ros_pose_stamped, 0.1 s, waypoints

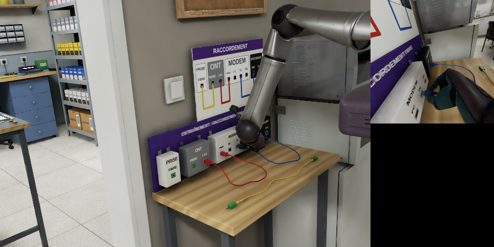R 628 -136 64, 72 -17 -67, -19 -98 4, 0, tips 14 39 124, 15 62 126, 6 45 63, -10 43 55, -22 42 50. Base. Camera -172 893 522, 71 -65 -26, -69 -72 -8
pose: {position: {x: 0.6276, y: -0.1361, z: 0.0639}, orientation: {x: 0.911, y: -0.081, z: 0.401, w: 0.058}}
gripper: {position: 0.0000}
thumb: {thumb_x: 0.0145, thumb_y: 0.0388, thumb_z: 0.1238}
index: {index_x: 0.0153, index_y: 0.0623, index_z: 0.1255}
middle: {middle_x: 0.0063, middle_y: 0.0453, middle_z: 0.0628}
ring: {ring_x: -0.0100, ring_y: 0.0434, ring_z: 0.0555}
little: {little_x: -0.0219, little_y: 0.0417, little_z: 0.0505}
base: {forward: 0.0000, left: 0.0000, turn_left: 0.000}

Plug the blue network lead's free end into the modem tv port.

pose: {position: {x: 0.6334, y: -0.1345, z: 0.0641}, orientation: {x: 0.911, y: -0.092, z: 0.399, w: 0.053}}
thumb: {thumb_x: 0.0204, thumb_y: 0.0718, thumb_z: 0.1058}
index: {index_x: 0.0223, index_y: 0.0273, index_z: 0.1075}
middle: {middle_x: 0.0061, middle_y: 0.0446, middle_z: 0.0637}
ring: {ring_x: -0.0103, ring_y: 0.0429, ring_z: 0.0556}
little: {little_x: -0.0219, little_y: 0.0417, little_z: 0.0515}
base: {forward: -0.0001, left: 0.0006, turn_left: 0.000}
